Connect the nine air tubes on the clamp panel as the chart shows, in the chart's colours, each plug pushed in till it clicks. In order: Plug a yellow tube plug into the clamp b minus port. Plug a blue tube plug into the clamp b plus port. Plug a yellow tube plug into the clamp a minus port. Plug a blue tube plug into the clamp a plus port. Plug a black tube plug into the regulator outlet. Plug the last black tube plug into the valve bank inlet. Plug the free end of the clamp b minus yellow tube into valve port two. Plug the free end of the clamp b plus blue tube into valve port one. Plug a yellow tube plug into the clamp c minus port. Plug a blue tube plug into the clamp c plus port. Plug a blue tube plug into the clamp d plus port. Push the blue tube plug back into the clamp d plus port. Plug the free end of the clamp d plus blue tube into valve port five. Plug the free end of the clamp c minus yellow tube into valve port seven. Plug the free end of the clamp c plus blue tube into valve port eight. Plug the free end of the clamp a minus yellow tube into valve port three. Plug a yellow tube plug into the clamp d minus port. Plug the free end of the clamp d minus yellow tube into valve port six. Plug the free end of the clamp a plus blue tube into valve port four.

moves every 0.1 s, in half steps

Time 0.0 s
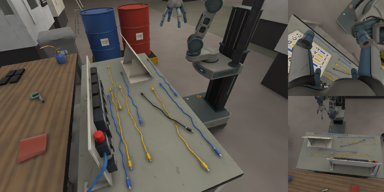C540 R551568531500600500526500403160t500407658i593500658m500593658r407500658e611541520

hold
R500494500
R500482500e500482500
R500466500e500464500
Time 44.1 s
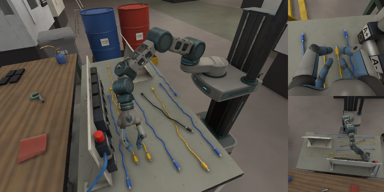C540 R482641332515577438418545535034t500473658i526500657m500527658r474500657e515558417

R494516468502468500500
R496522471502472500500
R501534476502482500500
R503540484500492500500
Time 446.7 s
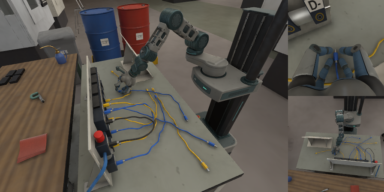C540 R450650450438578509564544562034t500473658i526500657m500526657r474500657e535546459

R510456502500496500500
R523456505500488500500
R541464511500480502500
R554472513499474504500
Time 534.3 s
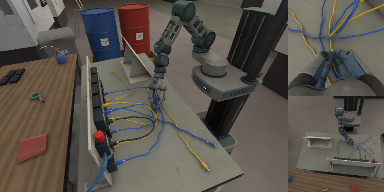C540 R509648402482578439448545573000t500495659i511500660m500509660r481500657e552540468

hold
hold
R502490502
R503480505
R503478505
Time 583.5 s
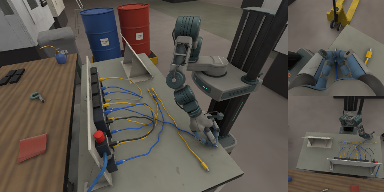C540 R572650341551578462414545476004t500492659i510500659m500515660r485500660e544545408

hold
hold
R500498500t500517490i473500483m500472483r528500483
Rt500526483i462500471m500460471r539500472
R500498500t500530480i458500466m500457466r543500467
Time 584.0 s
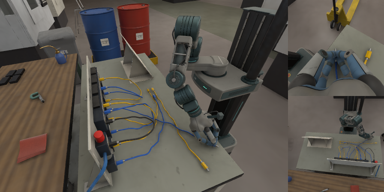C540 R572650341551577462414545476002t500493658i509500659m500514660r486500660e544545408

R500496500m500457466
Rt500529480
R500496500
R500494500
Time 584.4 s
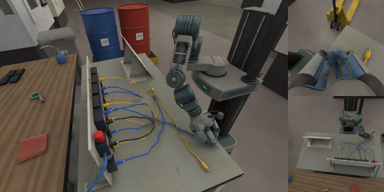C540 R571649341551577462414545476002t500493658i509500659m500514660r486500660e544545408

R500492500
R500494500
hold
hold
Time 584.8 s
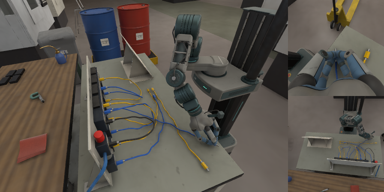C540 R571648341551577462414545476002t500493658i509500659m500514660r486500660e544544409

R499474504
R496446509500504500500
R488428530500516500500
R479426551500528500500
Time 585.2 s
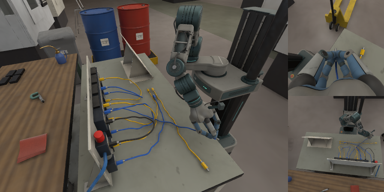C540 R570637345548578458412545483002t500493658i509500659m500514660r486500660e546537416

R472426564500534500500
R471428570500536500500
R471430570502536500500
R471428570502538500500
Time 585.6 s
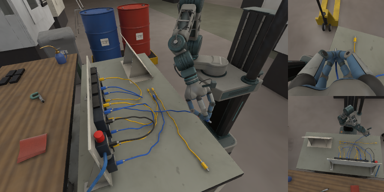C540 R563622359534578447411544507002t500493658i509500659m500514660r486500660e554525439

R469430571502538500500
R466434573500538500500
R462442574500536498500
R458452575500538498500
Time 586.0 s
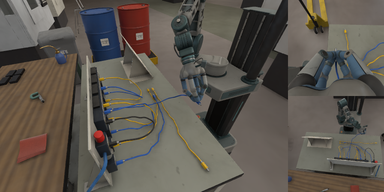C540 R555609374519577440416545531002t500493658i509500659m500514660r486500660e565518463

R453462576502538500500
R451468580502538500500
R448474581500536500500
R446476581500536500500
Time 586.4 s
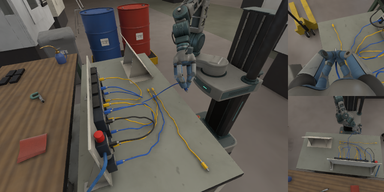C540 R544602391502577436428545552002t500493658i509500659m500514660r486500660e578518481

R446476581502538500500
R446476581502538498500e554500544
R446476581502538500500e550500535
R446478583500538500500e550500525
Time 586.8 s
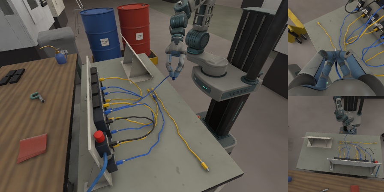C540 R533597408484578439445545571002t500493658i509500659m500514660r486500660e590518490

R444476580500538500500
R444478580500538500500
R443476578502538500500
R436476570502538500500
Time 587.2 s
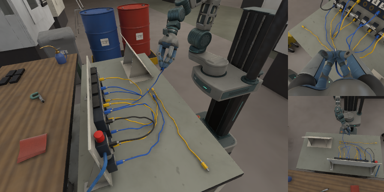C540 R520592425468578445467545583002t500493658i509500659m500514660r486500660e599519493

R423480557502538498500
R411482543502538498500
R400486528502536498500
R394494517502534498500
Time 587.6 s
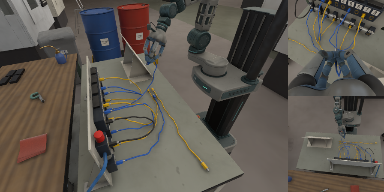C540 R501589434457579456490544589002t500493658i509500659m500514660r486500660e594518490

R392502508502530500500
R391506502504528501500
R390512497502528500500
R391516493502526500500
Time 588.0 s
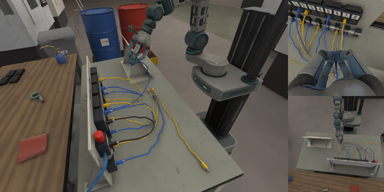C540 R477591435450580467509543590002t500493658i509500659m500514660r486500660e577518483

R391520491502524500500
R392522490502522500500
R393522486502522500500e409524458
R395520484502520500500
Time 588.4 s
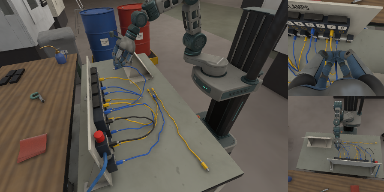C540 R455595433447581476524542588002t500493658i509500659m500514660r486500660e557521474

R405522484500518500500
R417526485500514502500
R447528489502510502500
R477526493
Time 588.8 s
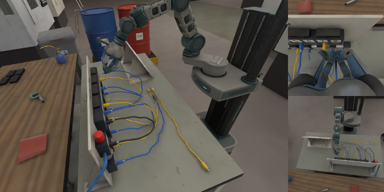C540 R440600431445581482532541585002t500493658i509500659m500514660r486500660e542527466

R493520494
R496514497500500502500
hold
R500504498
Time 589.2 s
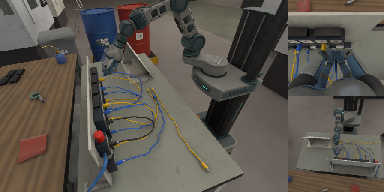C540 R440603431444581481532542585002t500493658i509500659m500514660r486500660e541528465

hold
hold
hold
R490498498
R478498495
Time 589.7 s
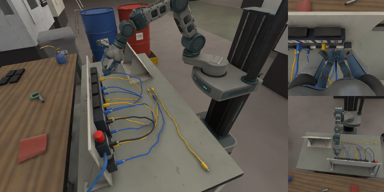C540 R439603431444581481532542585002t500493658i509500659m500514660r486500660e540528465

R475498493
R479498494500502500500
R483498494
R485500495r543500467
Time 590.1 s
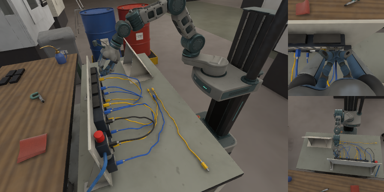C540 R435603430445581482533541585002t500493658i509500659m500514660r486500660e537530463

R489500496
hold
R494498499
hold
hold
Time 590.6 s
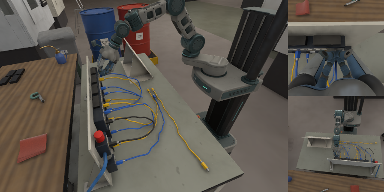C540 R434603429445581482533541585002t500493658i509500659m500514660r486500660e536530463

hold
R488500498
R481498494
R477498493500500500500
R477498493500500498500
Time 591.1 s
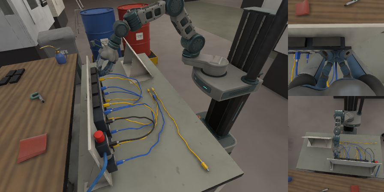C540 R433603429446582482534540585002t500493658i509500659m500514660r486500660e534531462

R479498494499500504500
R479498494498500512500
R483500494494498521500
R485500495492498529500
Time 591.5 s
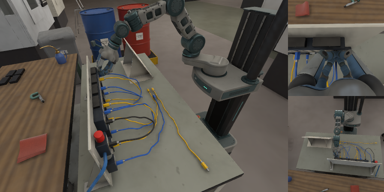C540 R433603429442580481532543584002t500493658i509500659m500514660r486500660e535530463

R489500496491500533500
R491498496491500531500
R494496499494500521500
R496496499496500511500
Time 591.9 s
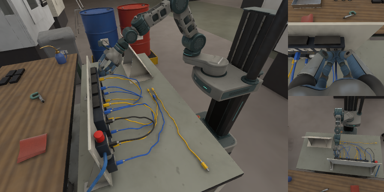C540 R433603429430567477524552582002t500493658i509500659m500514660r486500660e540528465

R496496499i458500466
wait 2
Rt500525482i463500470m500461470r539500470
R496496499t500507493i482500485m500480485r521500485
R498496500t500488499i508500496m500503495r497500495
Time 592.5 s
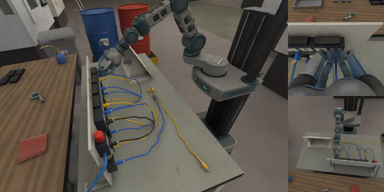C540 R433603429429566477523553582004t500492657i510500658m500515659r485500659e541528466

R500496500t500482500i517500499m500512498r489500498
R504498501m500513499r488500499
R504496501t500487502i513500502m500512501r488500501
R502494498t500490501i510500501m500504500r495500500
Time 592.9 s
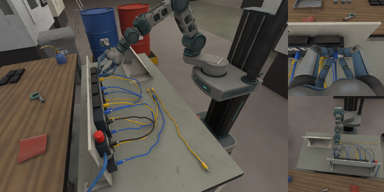C540 R434603430428566477523553581031t500477656i523500656m500528657r472500657e542528466

R504490499t500491501r500500501
R510484502i507500501m500498500r502500500
R515476505t500501500i497500499m500495498r505500498
R523466507t500512496i483500494m500486494r514500493
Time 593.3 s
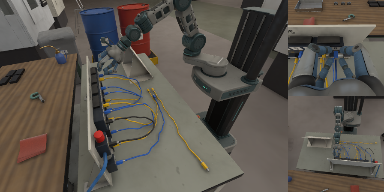C540 R437598430428565477522554581033t500473657i527500656m500525656r475500656e545526467

R533460509t500520492i471500486m500475487r525500487
R549464510506502499500t500497501i503500502m500504502r496500502
R563472509516502501500t500491504m500512506
R566476506534488505500t500490505
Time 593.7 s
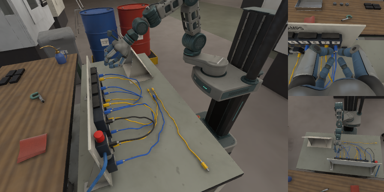C540 R446592432427566481523550584024t500477656i520500655m500520655r480500655e555522470

R560480505551470509500
R552488505560460508500
R546494504562458507500
R544504503562456507500
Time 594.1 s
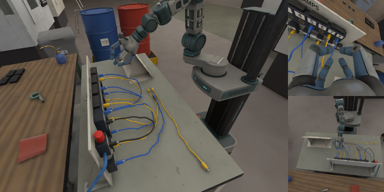C540 R458589434427567489493508599033t500474658i526500657m500526657r474500657e564519472

R542512503562456505500
R542516503561456503500
R541516500561458503500
R541516500561458503500
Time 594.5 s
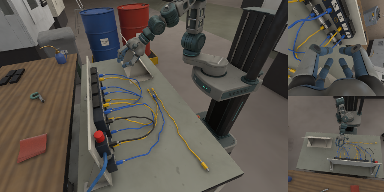C540 R466592435427568495466470589033t500474658i526500657m500526657r474500657e568518472

R539514500559456500500
R539514500560456498500
R538516502560456496500
R537516500560456496500
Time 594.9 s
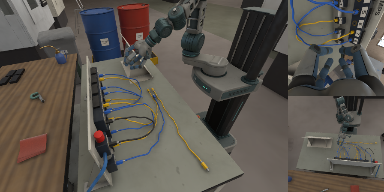C540 R476595435428569502440436548033t500474658i526500657m500526657r474500657e570518472

R533514499556460495500
R520510500536474495500
hold
hold
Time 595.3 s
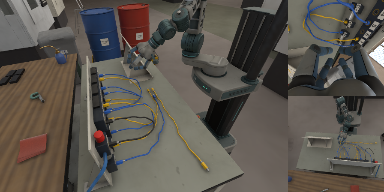C540 R479597435429570505433429523033t500474658i526500657m500526657r474500657e570518472

R500500500
hold
hold
R515506499523482497500
R529512498548464494500
